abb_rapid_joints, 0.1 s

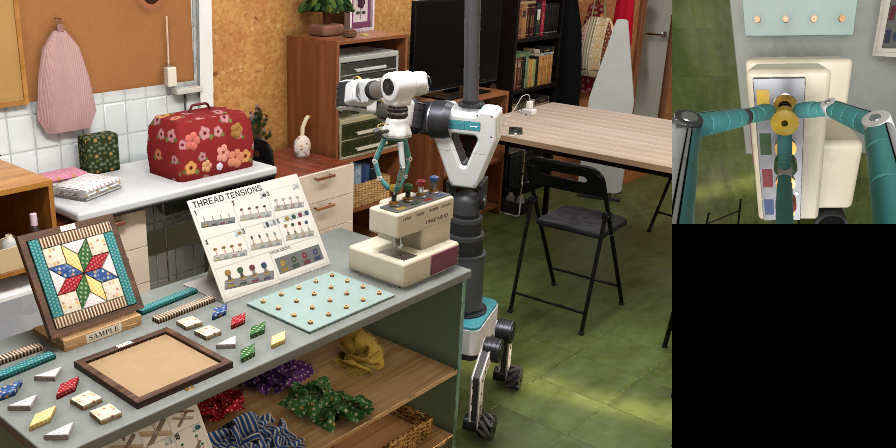R joints 117 15 -86 74 105 -104 -160, 678 -23 1049, 0 0 -100, -75 -66 0, 21, tips 0 -16 199, 15 8 199, -15 9 198. Torso joints 241. Base. Camera 2833 813 1717, -86 -41 -32, -43 90 1
MoveAbsJ [116.7,15.4,-85.8,73.9,104.8,-103.6,-160.1], vmax, fine, tool0;
g_MoveTo 21.3;
Set_thumb [0.0,-16.2,199.3];
Set_index [15.5,8.1,198.5];
Set_middle [-14.6,9.4,198.3];
Set_torso [241.0];
Set_base [0.0,0.0,0.0];

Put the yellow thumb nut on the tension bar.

MoveAbsJ [116.2,15.6,-85.9,74.6,104.5,-103.2,-159.8], vmax, fine, tool0;
g_MoveTo 6.5;
Set_thumb [-1.0,-8.2,197.3];
Set_index [3.5,2.1,194.5];
Set_middle [-3.7,3.4,195.3];
Set_base [-0.1,0.1,0.0];
